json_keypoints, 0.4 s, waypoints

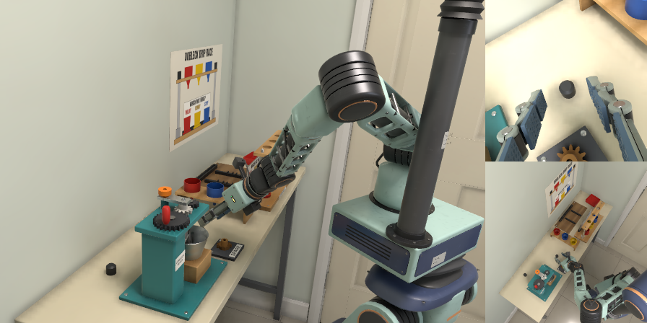R 404 286 66, 69 17 -71, 25 -97 1, 54. Camera -479 879 621, 74 -57 -34, -59 -81 7
{"arm": {"points": [321.4, 265.7, 150.5, 394.6, 322.0, 65.4, 413.0, 250.2, 66.1]}}

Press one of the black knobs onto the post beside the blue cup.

{"arm": {"points": [331.5, 270.8, 135.7, 406.4, 319.7, 50.5, 421.1, 262.8, 50.9]}}
